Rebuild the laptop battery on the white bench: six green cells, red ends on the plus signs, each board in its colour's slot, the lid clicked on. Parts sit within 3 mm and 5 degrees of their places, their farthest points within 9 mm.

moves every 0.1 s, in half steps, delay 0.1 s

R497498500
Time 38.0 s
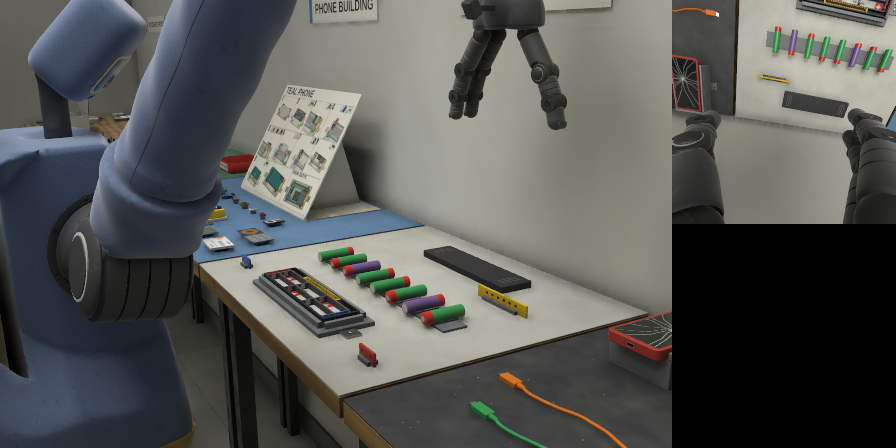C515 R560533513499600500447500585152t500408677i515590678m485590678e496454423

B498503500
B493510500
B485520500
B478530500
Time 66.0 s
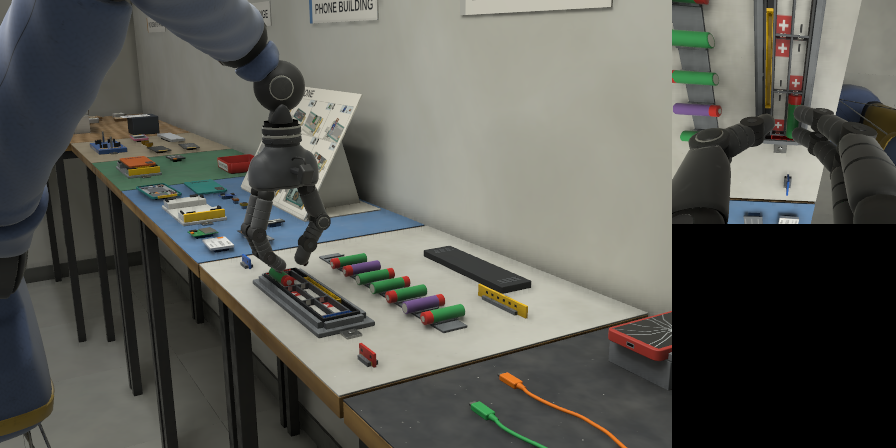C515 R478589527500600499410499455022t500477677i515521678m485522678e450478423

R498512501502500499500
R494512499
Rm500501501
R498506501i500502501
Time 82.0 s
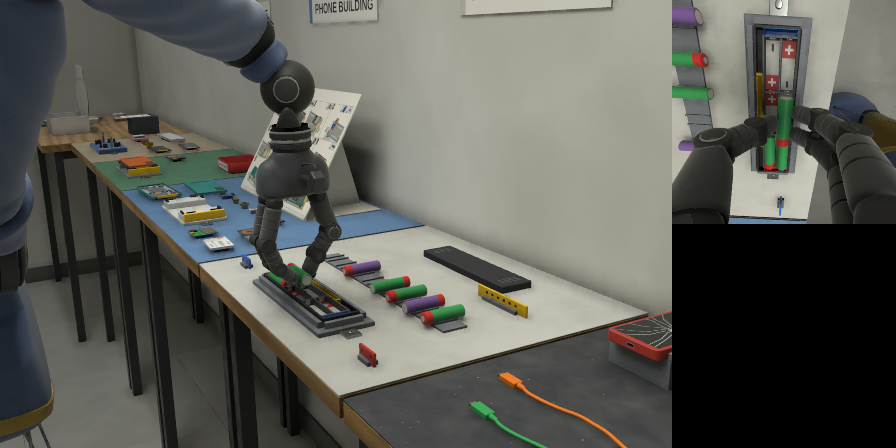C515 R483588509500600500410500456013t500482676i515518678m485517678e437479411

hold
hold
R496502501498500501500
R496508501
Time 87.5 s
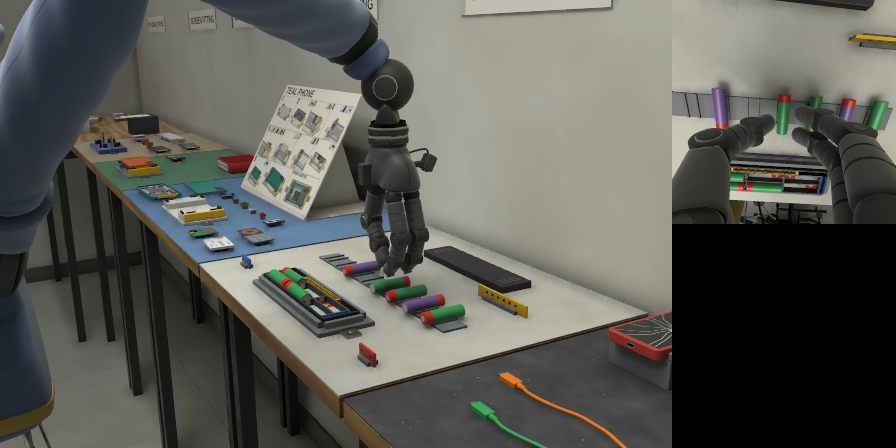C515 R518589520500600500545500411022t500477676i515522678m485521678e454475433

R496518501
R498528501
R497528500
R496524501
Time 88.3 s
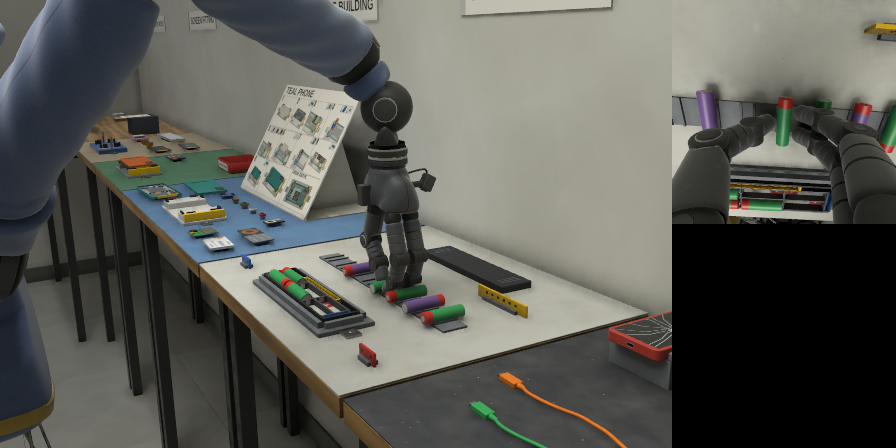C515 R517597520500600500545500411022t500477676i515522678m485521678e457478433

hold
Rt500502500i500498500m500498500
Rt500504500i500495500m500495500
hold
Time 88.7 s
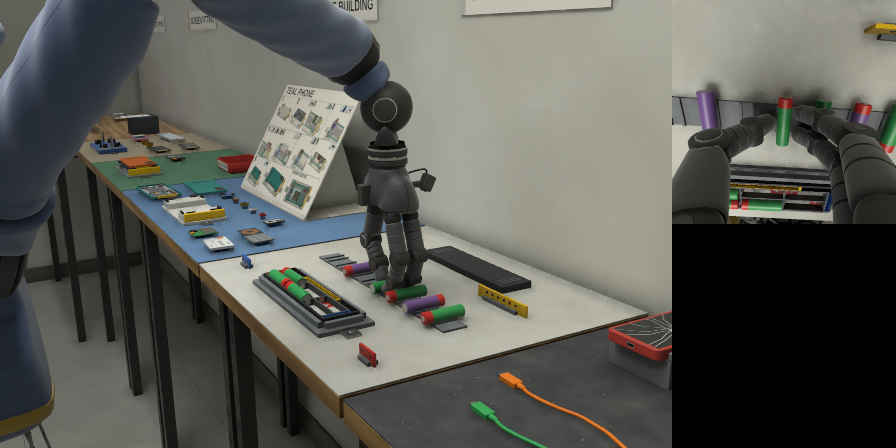C515 R517597520500600500545500411021t500478676i515522678m485521678e457478432

Rt500504500i500495500m500495500
Rt500499500i500495500m500499500
Rt500501499i500499499m500499499
Rt500505498i500497498m500497498
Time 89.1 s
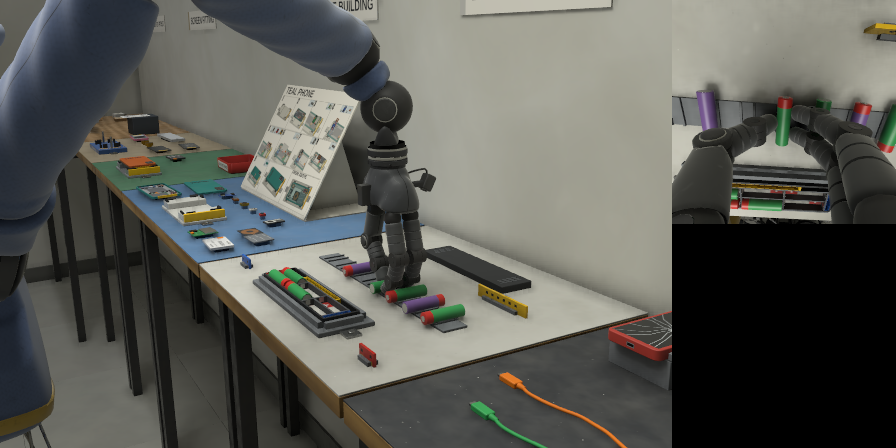C515 R517597520500600500545500411015t500480677i515517678m485517678e457478432

Rt500508497i500496498m500495498
hold
R498482501
R497464500
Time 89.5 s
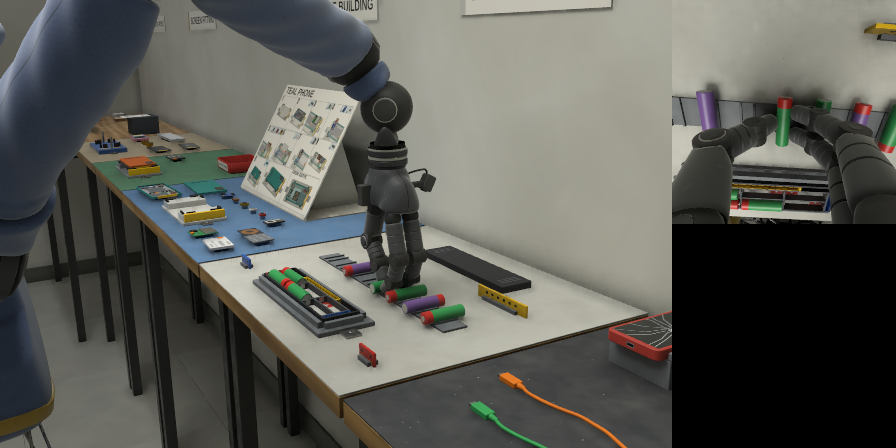C515 R517597520500600500545500411013t500481676i515517678m485517677e457478432

R494444499500504497500
R489434499500510500500
R479444496500528500500
R467468494500548500500e488508476
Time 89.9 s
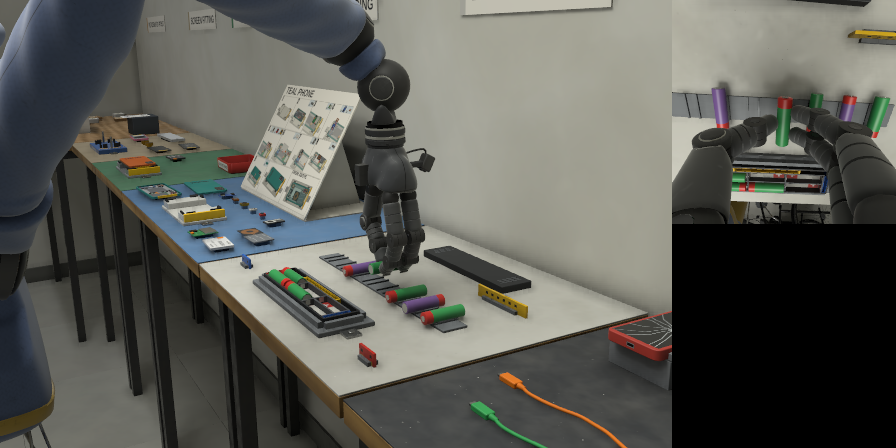C515 R517587520500600500542500409013t500481676i515517678m485517677e452474432

R453488489500566500500e495522463
R443496484500580503500
R439496485501586502500
R437496486501586502500
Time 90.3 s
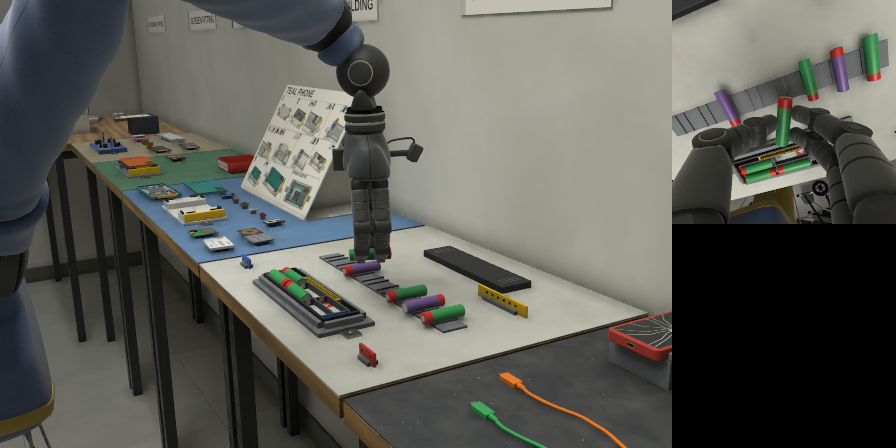C515 R508584517501600500498500400013t500481676i515517678m485517677e449476425

R439496485500586503500
R440498486500586503500
R443502487498584501500e476502473
R446508487498576501500e472496479
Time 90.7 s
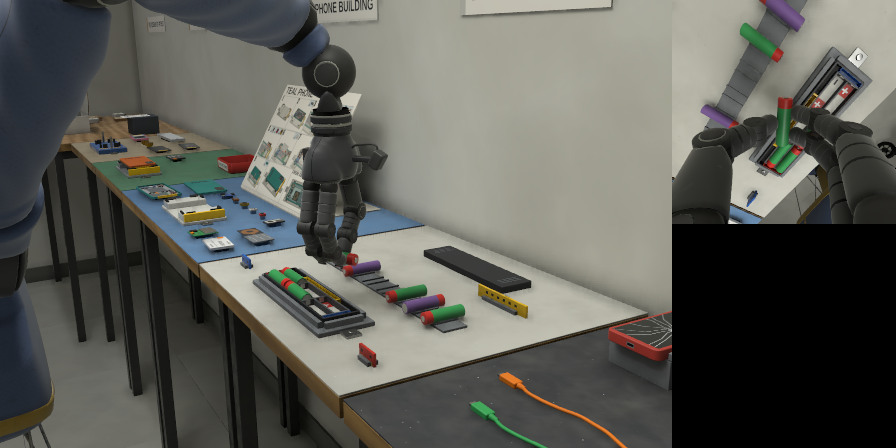C515 R496583514500600500440501420013t500481676i515517678m485517677e446480417

R457516491501556502500e487506480
R472524494501536502500e505520481
R487520497501518502500
R494508499498506501500
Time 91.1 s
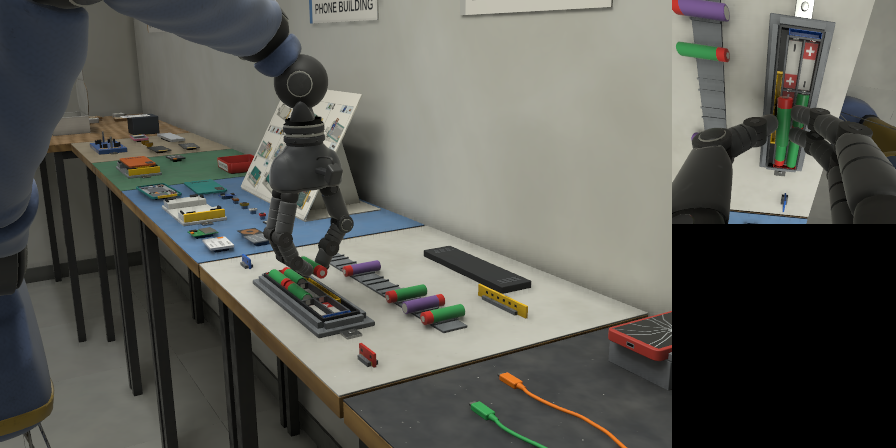C515 R487587512501600500412501453013t500481676i515517678m485517677e443481413

hold
R498494501500500500500
hold
R499502498
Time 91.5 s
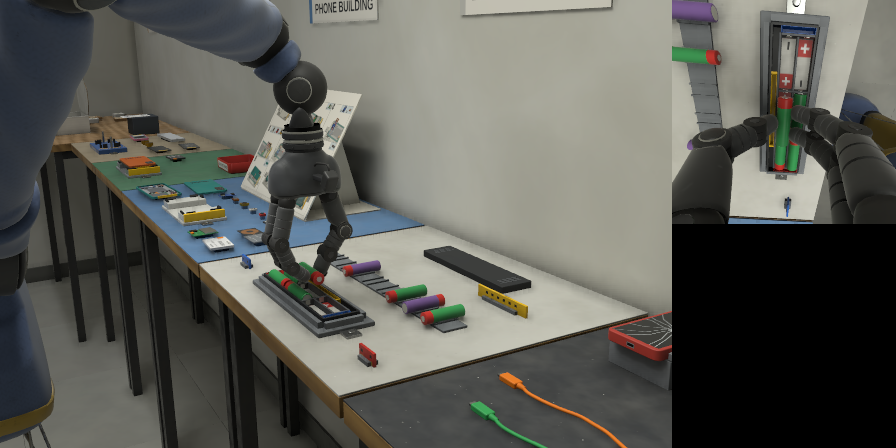C515 R487588512500600500411500455013t500481676i515517678m485517677e443481413

R497508500
R497510500499500498500
R497508500
R497504500
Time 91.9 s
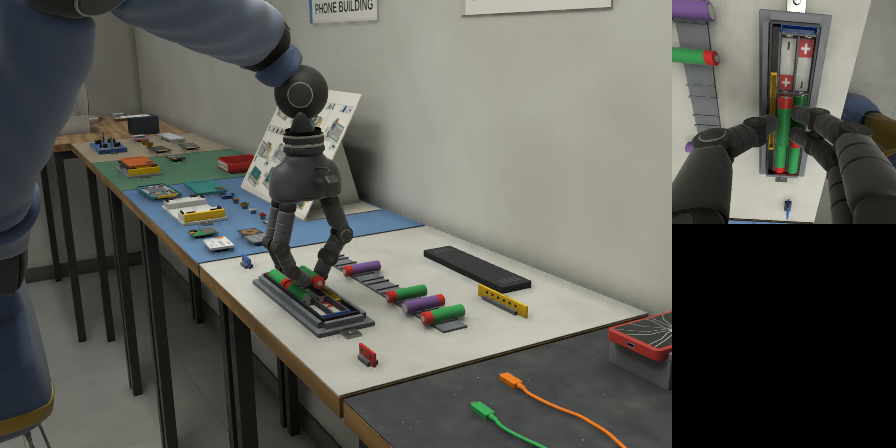C515 R487590512500600500411500455013t500481676i515517678m485517677e444482413

hold
hold
hold
Rt500504499i500497499m500497499
Rt500501500i500499500m500499500
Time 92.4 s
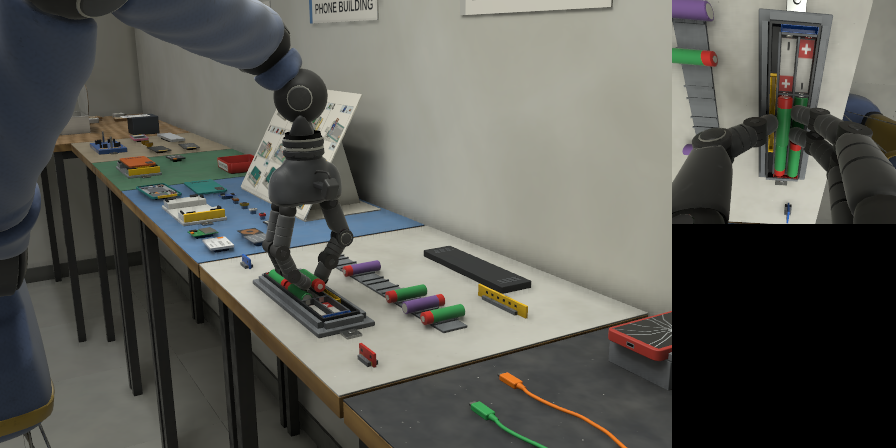C515 R487591512500600500411500455013t500481676i515517678m485517677e444482413

Rt500499500i500501500m500501500
Rt500498500i500503500m500503500
hold
hold
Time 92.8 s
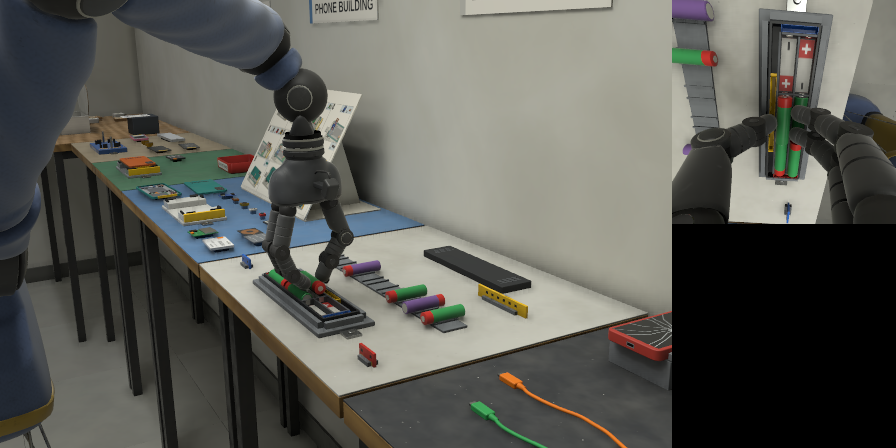C515 R487591512500600500411500455016t500479676i515518678m485518678e444482413

R498494501
R500486503
R507480505i500502500m500501500
R519486511t500499500m500502500
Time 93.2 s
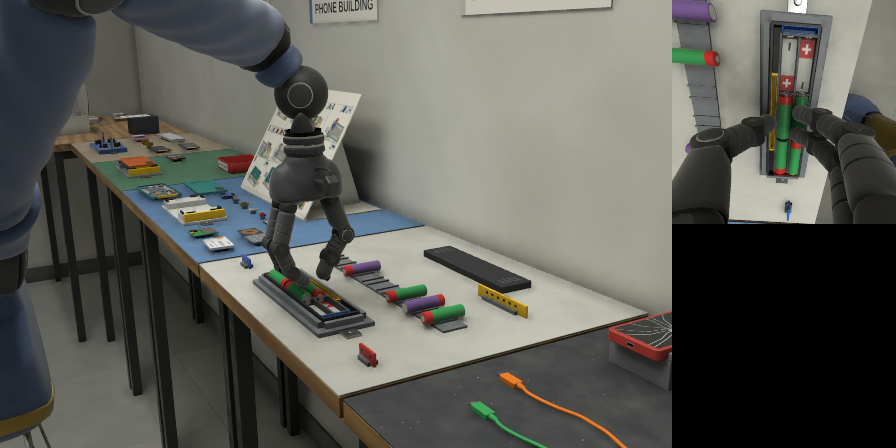C515 R487590512500600500411500455018t500479676i515520678m485519678e444482413

R526496513
R515508509501500502500t500498500
R503514503
R497514500
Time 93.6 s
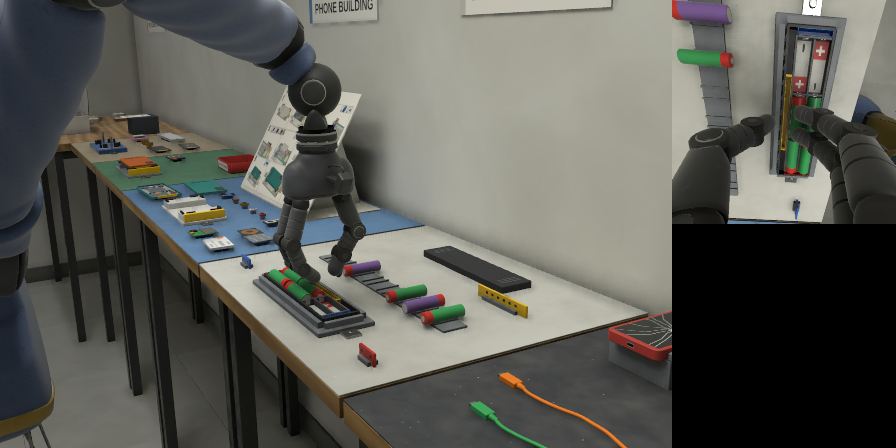C515 R491591514499600500411499455022t500477676i515521678m485521678e446481416

R496510501
Ri500501501m500501501
R498506501
Ri500502502m500502502
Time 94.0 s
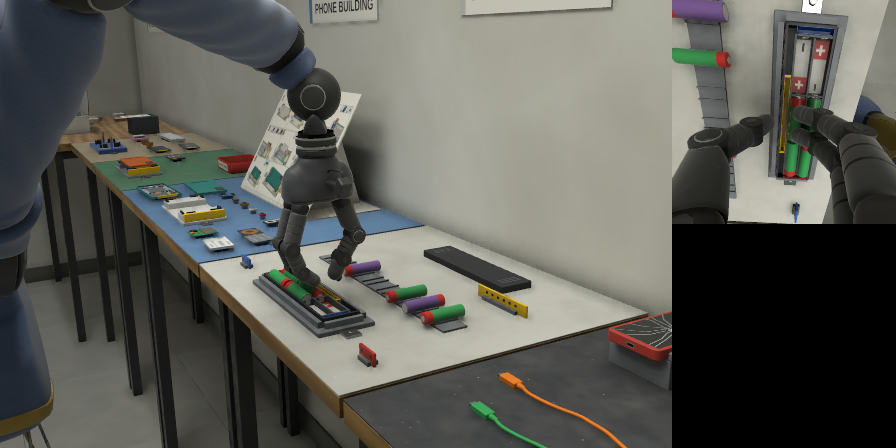C515 R491591514499600500411499455021t500477676i515520677m485520677e446481416

hold
R498500501502502499500i500502502m500502502
R498486501
R503470500500508497500
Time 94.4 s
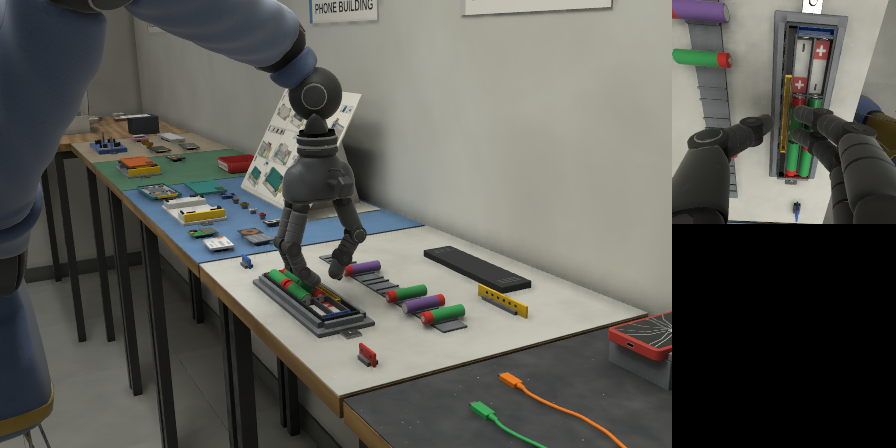C515 R491591514499600500410499456022t500477676i515521678m485521678e446481416

R510458500500520497500
R522462498500538500500i500499499m500499499
R535478495500556500500e493480516
R546494494500568500500e498480522
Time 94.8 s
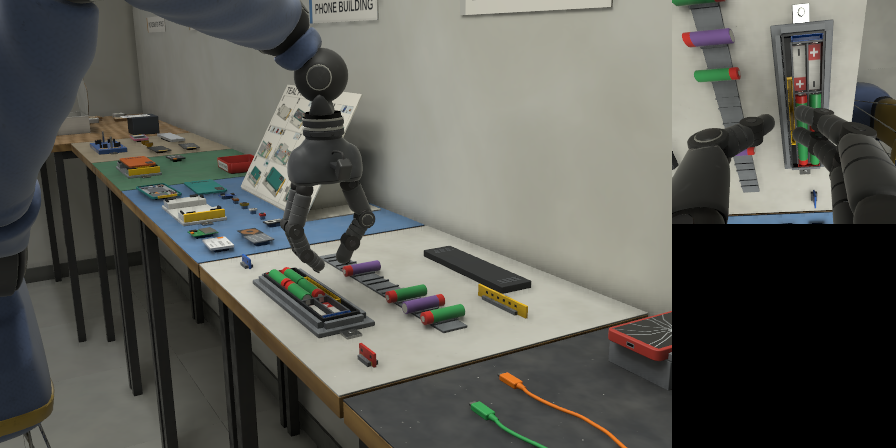C515 R495584513500600500403500474023t500477676i515522678m485522679e444479416

R552496494500576500500
R552498494500578500500
R553498493499578498500
R552498494499578498500
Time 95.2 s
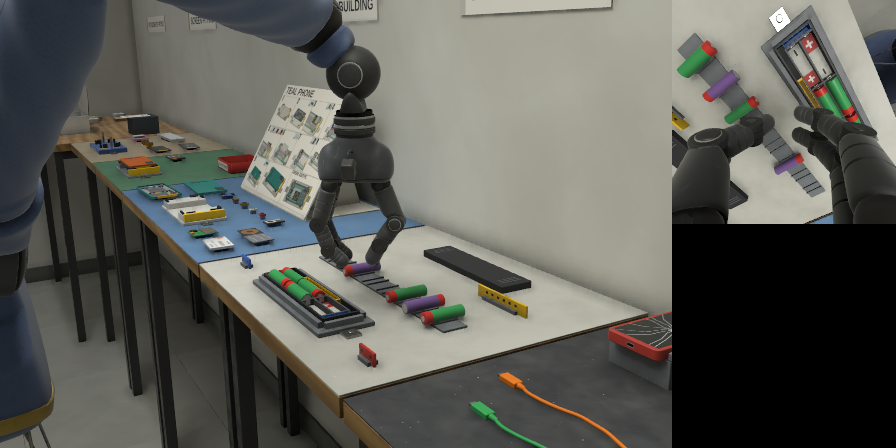C515 R506584512499600500404499529022t500477676i515521678m485521678e446476421

R550496495500578497500
R549500494502576499500
R546506494500570500500
R536514497500556500500
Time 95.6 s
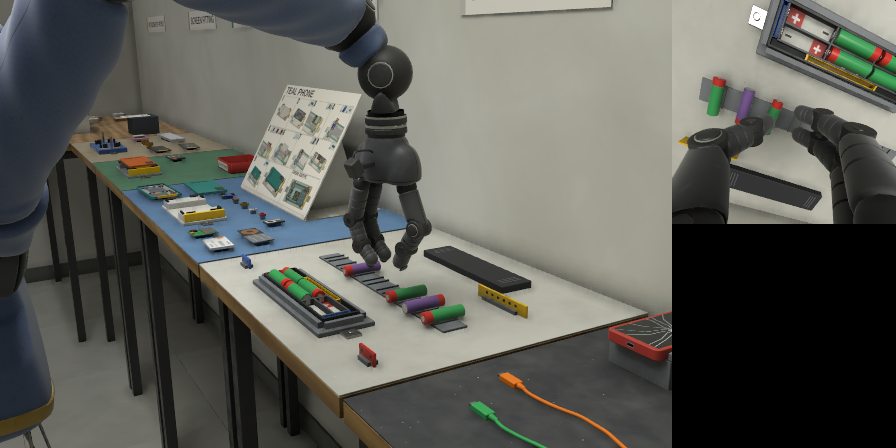C515 R518585510499600500434499575022t500477676i515521678m485521678e451479423

R523520500499538498500
R512520498499520498500
R503510500500508497500
hold
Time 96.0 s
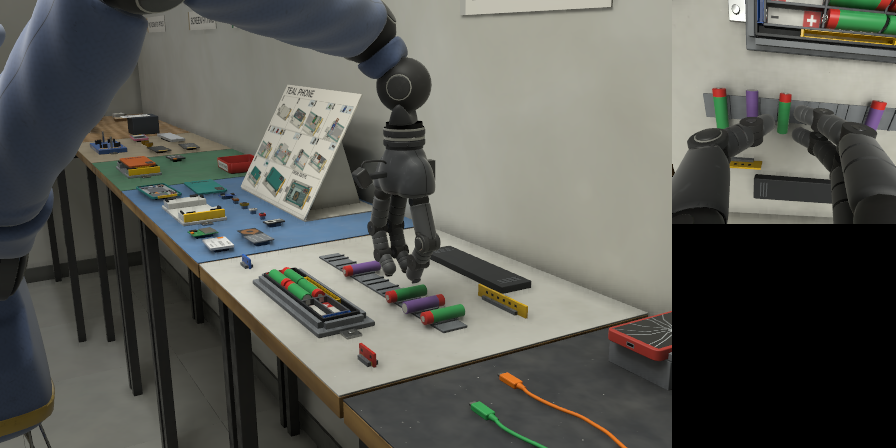C515 R523589510499600499455500589022t500477676i515521678m485521678e455481425

hold
R497496500500500500500
R497500500
R498508501
R498516501500502500500
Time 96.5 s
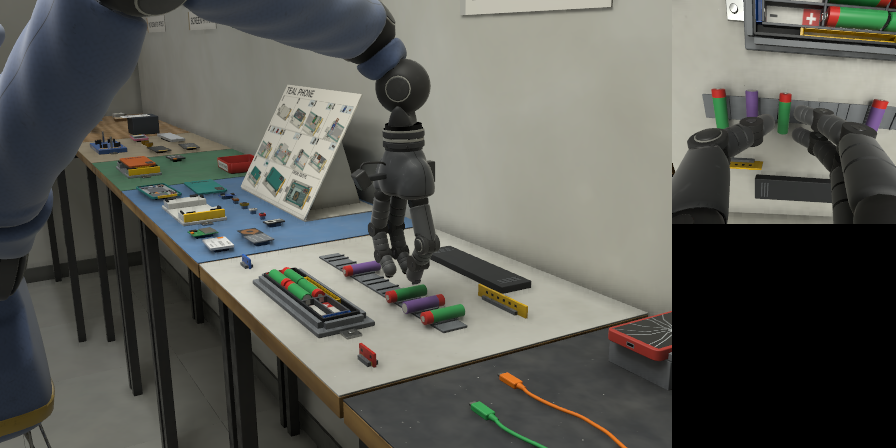C515 R523589510500600500455500590022t500477676i515521678m485521678e455482425

R498526501
R497530500
R497524500
R496514501
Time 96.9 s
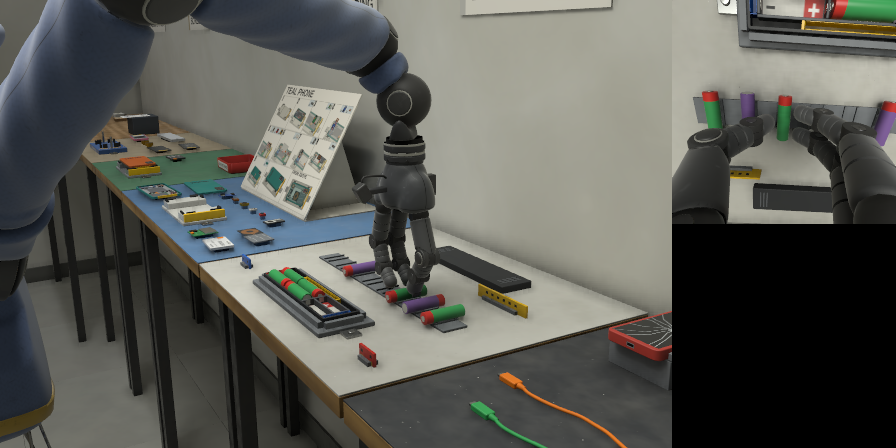C515 R523595510500600500456500590022t500477676i515521678m485521678e457484424

R497506503
hold
hold
hold
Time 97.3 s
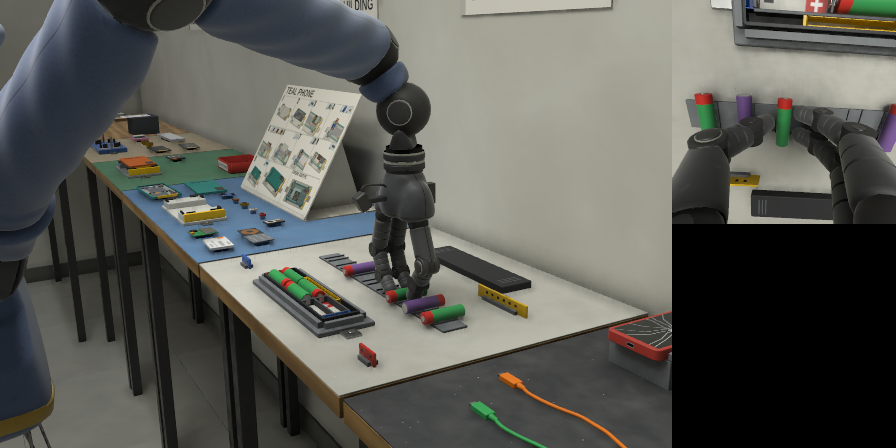C515 R523597510500600500456500590022t500477676i515521678m485521678e458485424

hold
Rt500504500i500496500m500495500
hold
Ri500496500
Rt500504500i500495500m500495500
Rt500499500m500499500
R497498500t500501500i500499500
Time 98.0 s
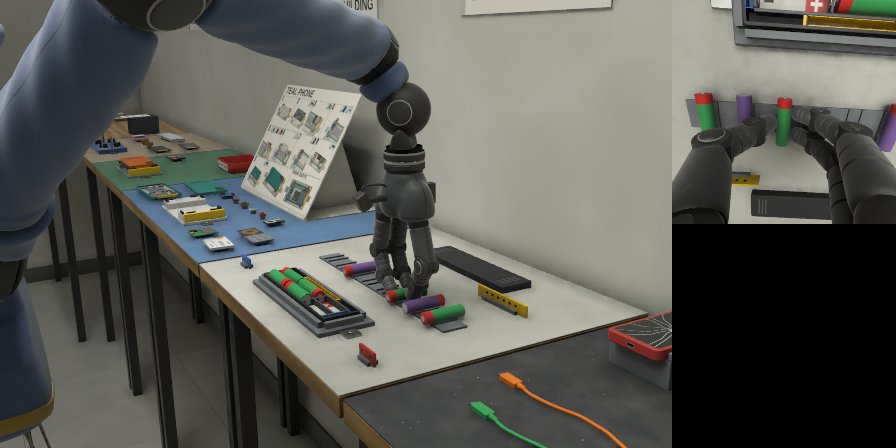C515 R523597510500600500456500590015t500480677i515517678m485517678e458485424

Rt500504498i500498498m500497498
Rt500508497i500496498m500495498
R497492500t500508497
R496478501
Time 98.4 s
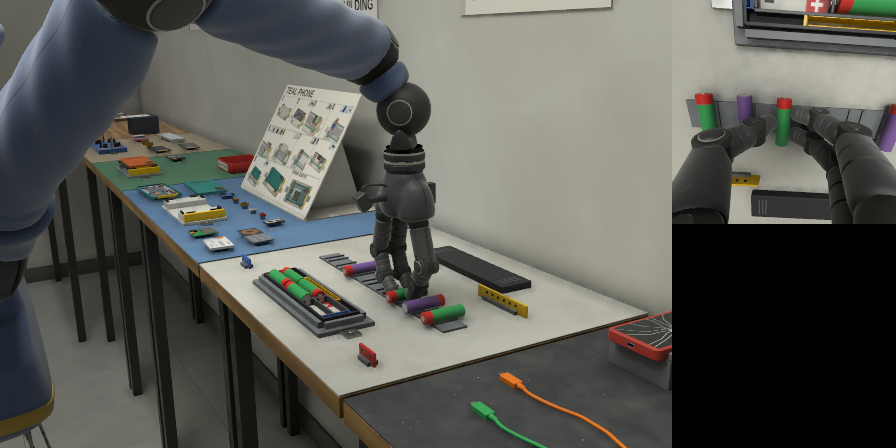C515 R523597510500600500456500590013t500481676i515517678m485516678e458485424

R496460501500498500500
R496442501500496500500i500495498m500495498
R490438498500490500500e468462511
R480452491500476500500e459458507
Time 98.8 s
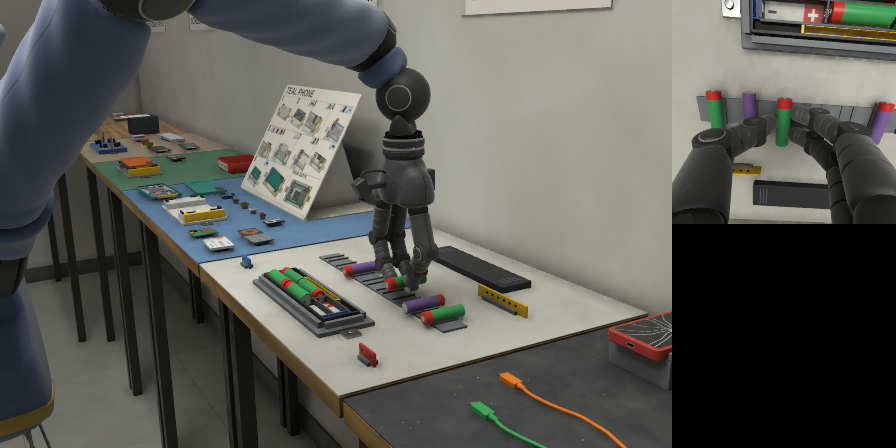C515 R522589510500600500454500589013t500481676i515517678m485516678e453480425

R467470485500458500500e459470494
R455486480500440500500e464488475
R449494475499430498500e465498466
R443496471499426498500
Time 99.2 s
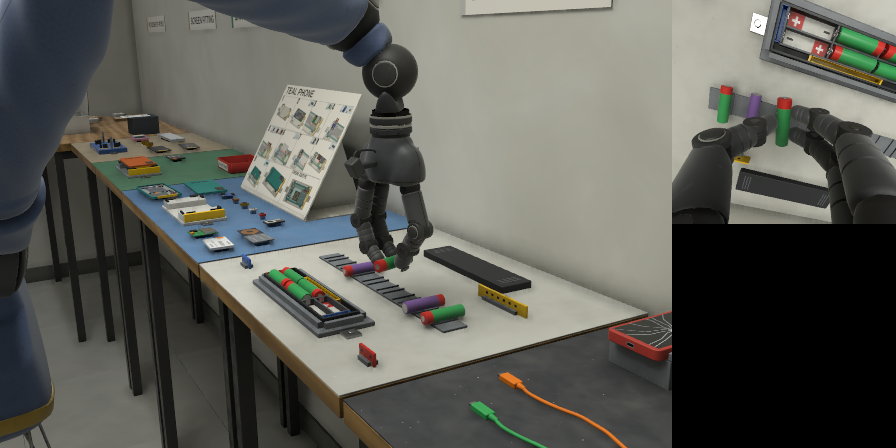C515 R517584507500600500432499573013t500481676i515516677m485516678e446475423

R440496474498424501500
R440498474498422501500
R442498472497422500500
R442498472499424498500
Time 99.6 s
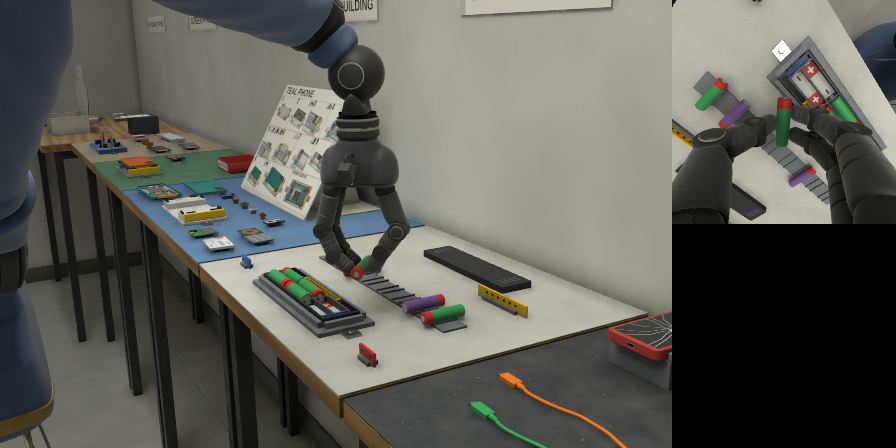C515 R505584501500600500403500526013t500481676i515516677m485516678e437475415

R444498476500426500500
R450506476498432501500
R459516481498444501500
R473522489498464501500
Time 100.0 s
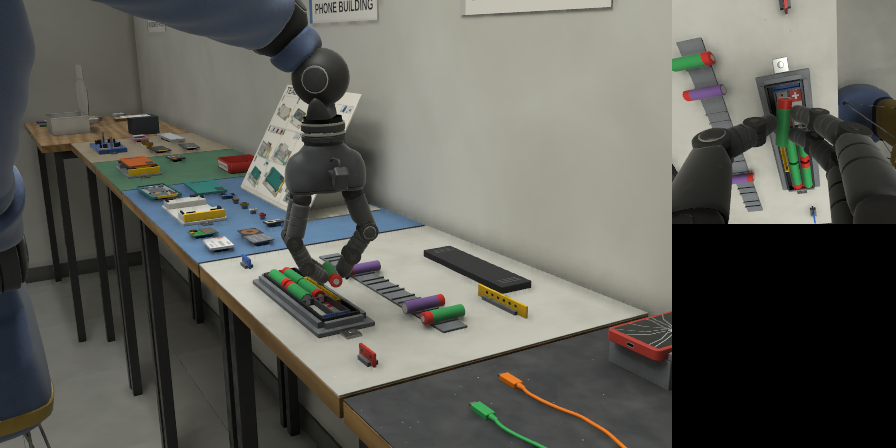C515 R494584496501600500404501472013t500481676i515516677m485516678e428475408

R484520493498480501500
hold
R496500501500498500500
hold
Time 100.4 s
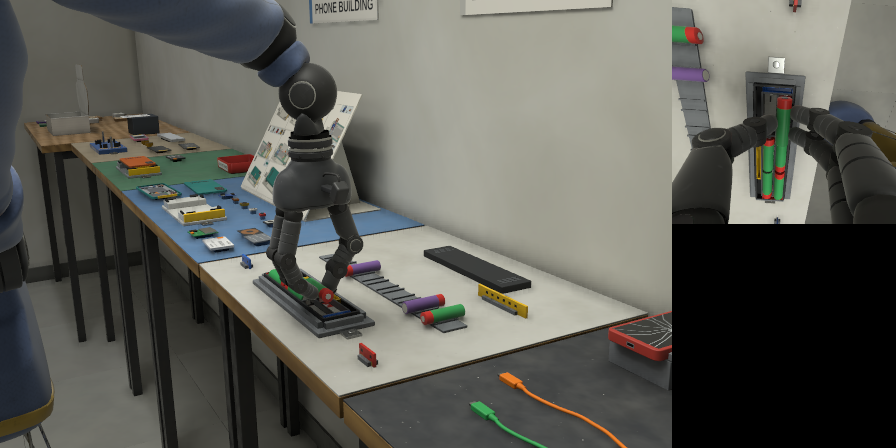C515 R490589494500600500411500455013t500481676i515516677m485516678e428477405

hold
R496502501
R494508502
R494514502
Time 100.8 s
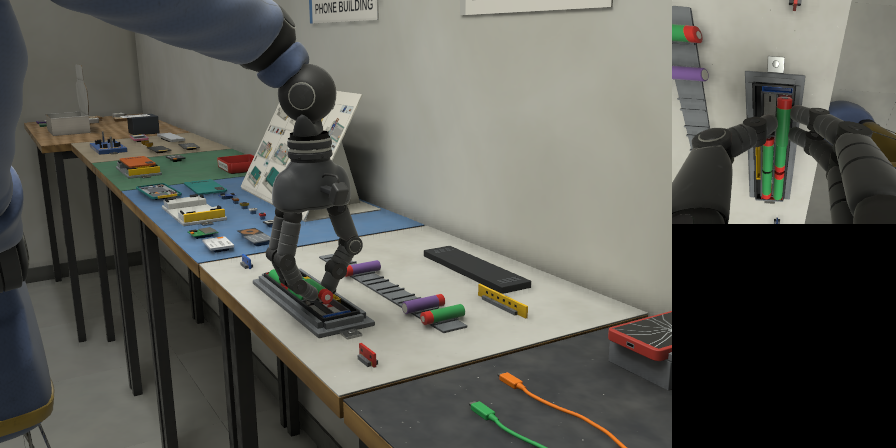C515 R490589494500600500411500455013t500481676i515516677m485516678e428477405

R497516503
R498514501
R498508501
R496502501
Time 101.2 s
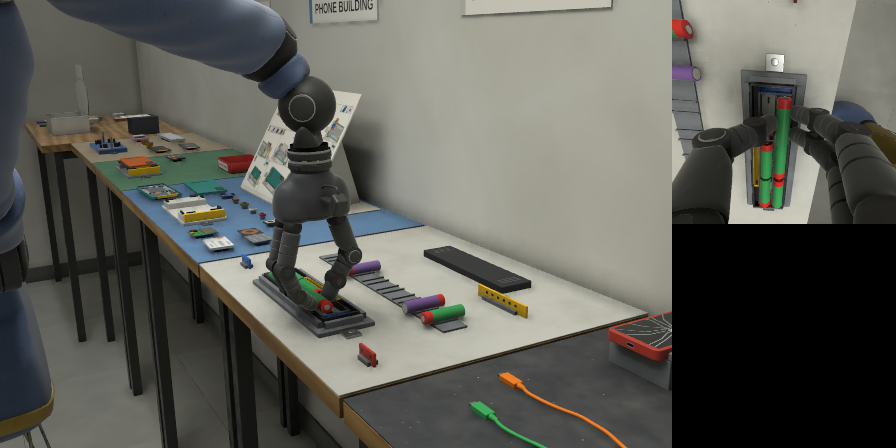C515 R490593494500600500411500455013t500481676i515516677m485516678e430479405

hold
hold
hold
Rt500503499i500498499m500497499
Rt500501500i500499500m500499500
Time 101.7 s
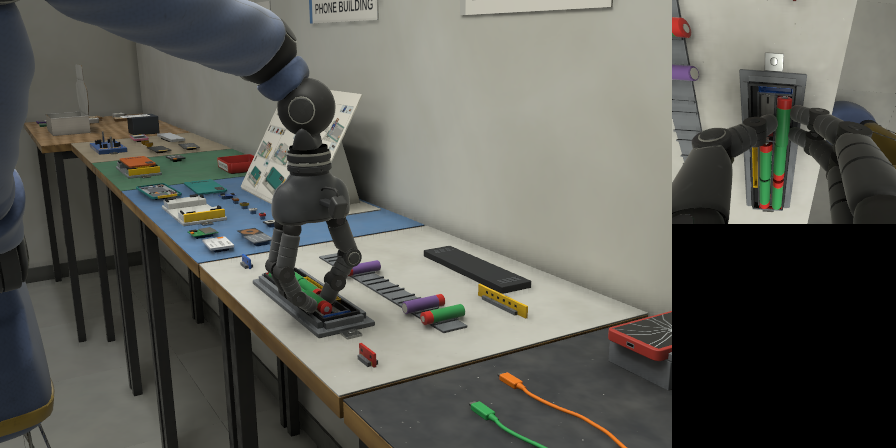C515 R489593494500600500411500455013t500481676i515516677m485516678e430479405

Rt500498500i500501500m500502500
Rt500497500i500503500m500503500
hold
Rt500499500m500503500
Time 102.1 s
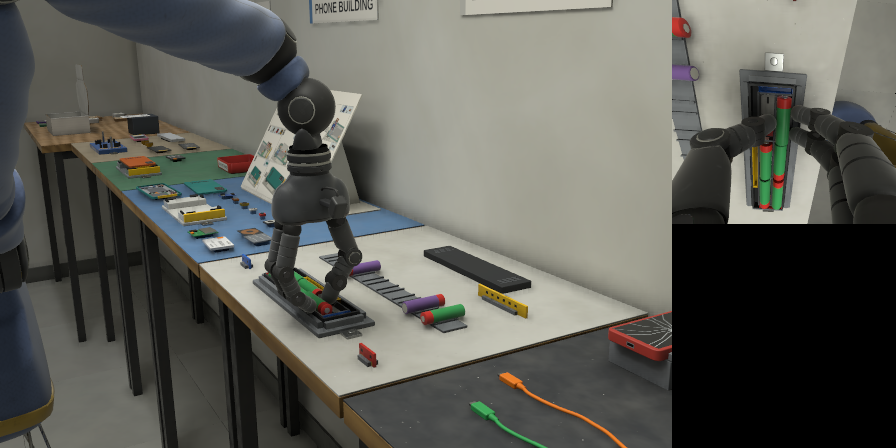C515 R489593494500600500411500455017t500478676i515518677m485518678e430479405

R498492501i500502500
R498484501m500502500
R503476503
R512472508t500499500
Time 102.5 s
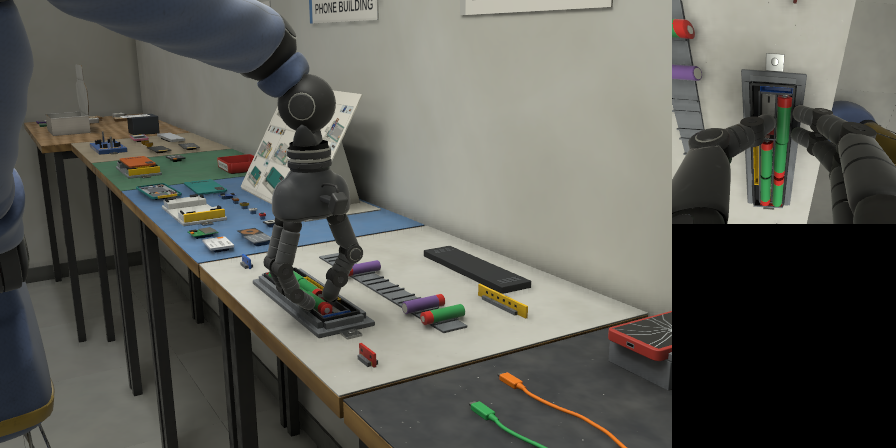C515 R489592494500600500411500455020t500478676i515520677m485521678e429479405

R517478512i500501500
R519494511
R513506507
R505512503
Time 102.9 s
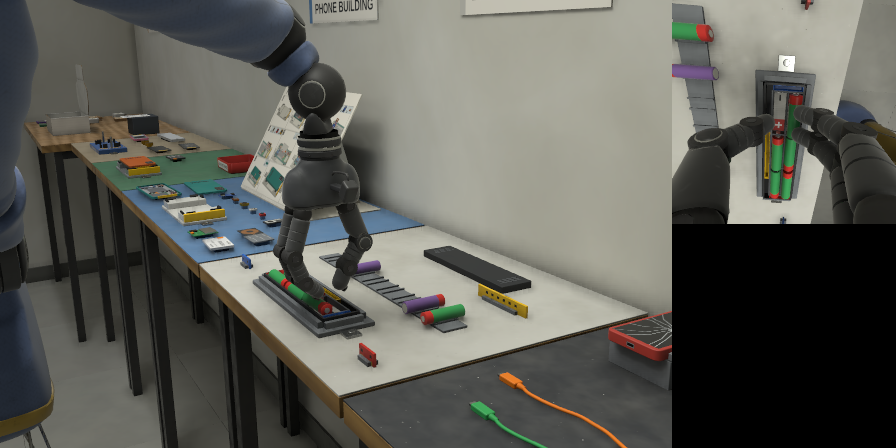C515 R494589496500600500411500455022t500477676i515521677m485521678e431476409

R497512503
R496514501i500501501m500501501
hold
R497508500i500502502m500503502
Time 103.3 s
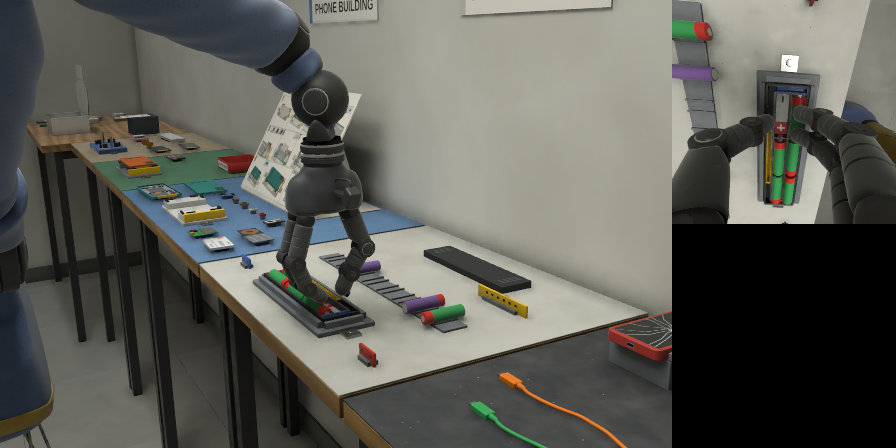C515 R494591496500600500411500455020t500477676i515520677m485519677e432477409

Ri500503502
R497506500502500499500m500504502
Ri500504502m500505502
Ri500504502m500505502
R498498501i500505502
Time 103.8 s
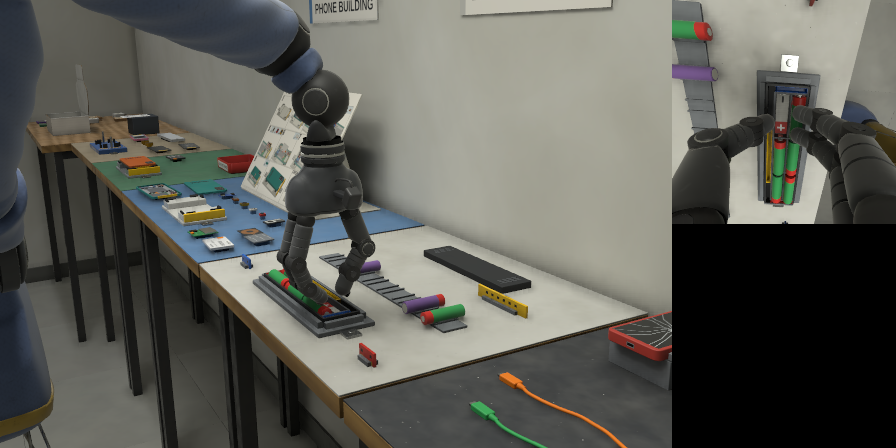C515 R494591496500600500411500455020t500477676i515520677m485520677e432477408

R498484501500498500500i500505503m500506503
R504468499500490500500m500505502
R515456496500476497500i500499500m500500499
R532464492500460497500m500497498
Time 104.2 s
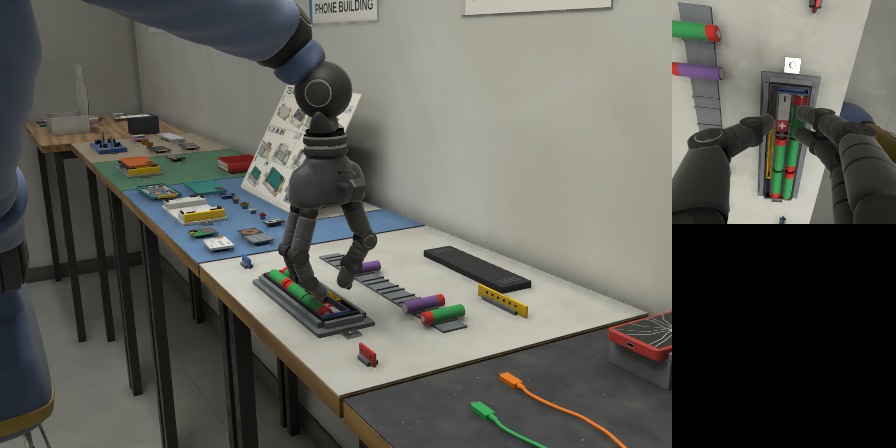C515 R495587496499600500413500451026t500477676i515525680m485525680e431476409

R551482490500442500500i500497498
R562496488500430500500
R565498489499424498500m500499500
R566496486499420498500
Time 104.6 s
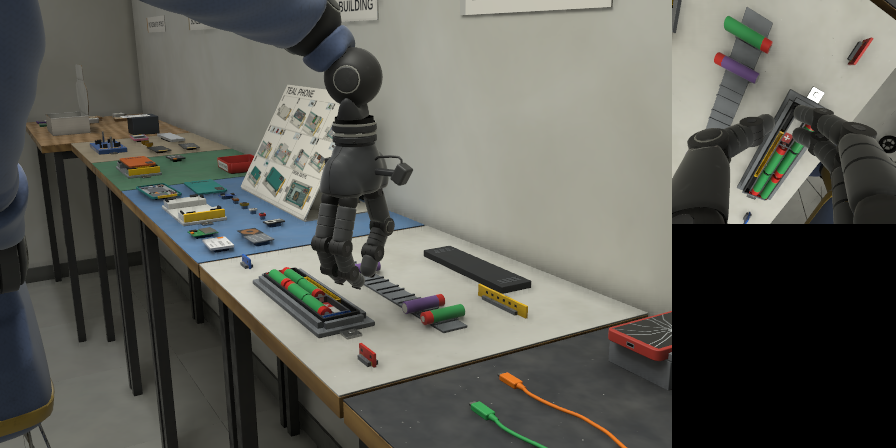C515 R506584494499600501442500419023t500477676i515521678m485522678e431472414

R566496486499420498500
R567496487500420497500
R568496486500420497500
R564500487500424497500e533506525
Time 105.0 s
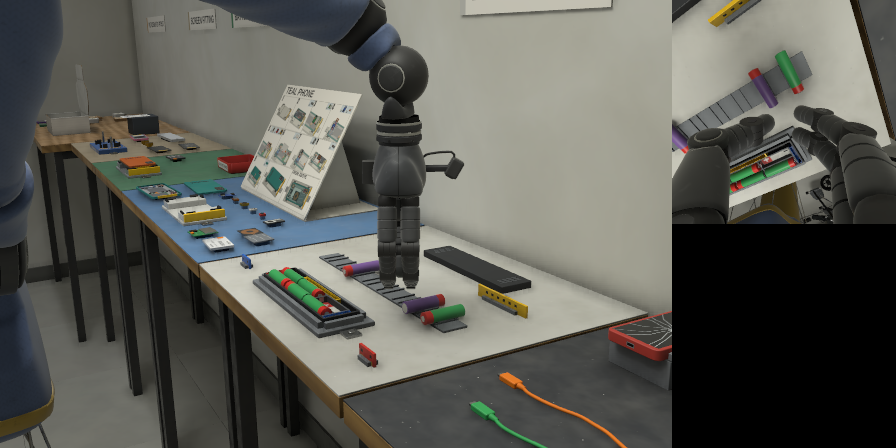C515 R521584491499600500496500400022t500477676i515521678m485522678e435468422

R555508489500432497500e551540493
R544516490500446497500e554552477
R529524492499466498500e540536489
R513518497499482498500
